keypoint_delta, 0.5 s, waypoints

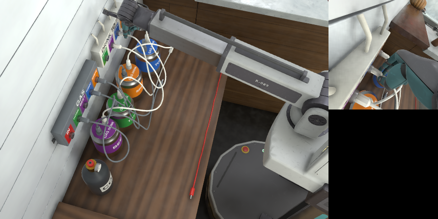R -158 1089 987, -23 97 -11, 26 17 95, 8, tips 13 35 122, 24 60 122, 8 56 123, -8 29 71, -17 31 61. Base. Camera 2155, 0 87 49, 100 0 0

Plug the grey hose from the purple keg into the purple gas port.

R501500500495498485503503515t502493500i500506500m499511500r500502506l499502509 B500500500
